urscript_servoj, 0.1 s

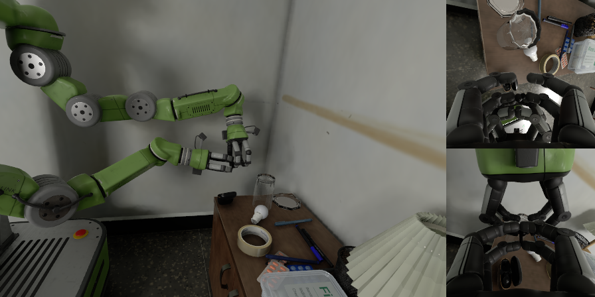R joints -40 3 34 68 -48 -60 141, 669 64 145, 98 -10 -16, -1 -90 44, 0, tips 18 -8 130, 18 5 130, -18 9 131, -18 -8 131. L joints -3 43 43 20 66 -119 139, 694 54 141, 10 -44 -89, -2 -90 44, 14, tips 18 16 131, 18 -14 131, -18 -16 132, -18 16 132. Torso joints 234. Camera 459 -609 445, 23 92 -32, 97 -22 8
servoj([-0.6965, 0.0583, 0.6012, 1.1812, -0.8383, -1.0494, 2.4663]) # right
rq_move(255) # right
set_thumb([0.018, -0.008, 0.130]) # right
set_index([0.018, 0.005, 0.130]) # right
set_middle([-0.018, 0.009, 0.131]) # right
set_ring([-0.018, -0.008, 0.131]) # right
servoj([-0.0557, 0.7436, 0.7549, 0.3433, 1.1588, -2.0784, 2.4261]) # left
rq_move(226) # left
set_thumb([0.018, 0.016, 0.131]) # left
set_index([0.018, -0.014, 0.131]) # left
set_middle([-0.018, -0.016, 0.132]) # left
set_ring([-0.018, 0.016, 0.132]) # left
set_torso([0.234])

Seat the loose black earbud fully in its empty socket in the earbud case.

servoj([-0.6957, 0.0558, 0.5941, 1.1853, -0.8588, -1.0333, 2.4765]) # right
set_thumb([0.018, -0.007, 0.130]) # right
set_index([0.018, 0.003, 0.129]) # right
set_middle([-0.018, 0.005, 0.129]) # right
set_ring([-0.018, -0.005, 0.129]) # right
rq_move(234) # left
set_thumb([0.018, 0.015, 0.128]) # left
set_index([0.018, -0.009, 0.127]) # left
set_middle([-0.018, -0.009, 0.128]) # left
set_ring([-0.018, 0.009, 0.128]) # left
